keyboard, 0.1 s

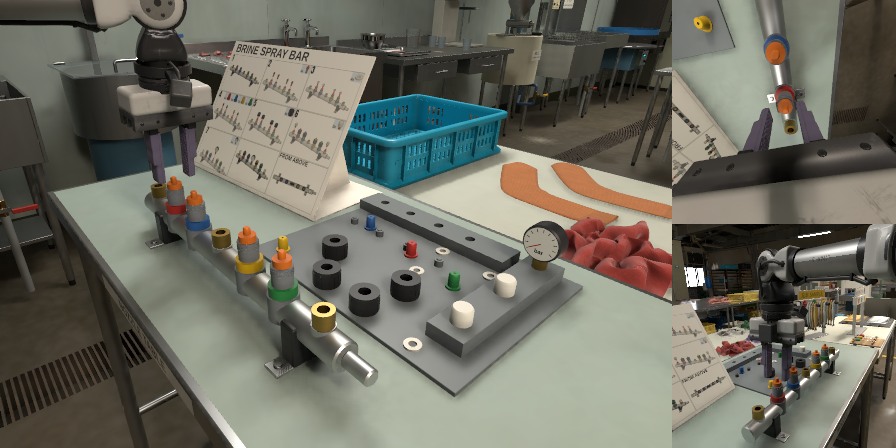R -233 223 618, -8 99 7, -72 -1 -70, 35. Base. Camera 351, 0 45 89, 100 -1 0

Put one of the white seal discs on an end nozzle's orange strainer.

> d15 r4 s1 q3 l1
